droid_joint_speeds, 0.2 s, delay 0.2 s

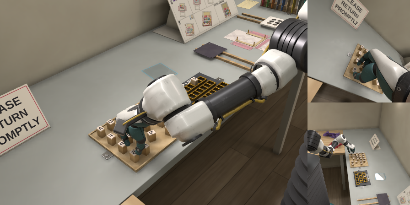R joints 35 -7 44 -43 -73 84, 578 -255 56, 0 0 -100, 34 -94 0, 14, tips 15 27 124, 15 67 125, 7 43 74, -10 40 66, -21 39 59. Torso joints 456. Base. Camera 737 274 604, -31 -74 -60, -91 41 -3

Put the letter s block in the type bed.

[0.00, 0.00, 0.00, 0.00, 0.00, 0.00, 0.85, 0.000, 0.000, 0.000, 0.000, 0.000, 0.000, 0.000, 0.000, 0.000, 0.000, 0.000, 0.000, 0.000, 0.000, 0.000, 0.000, 0.000, 0.000, 0.00]
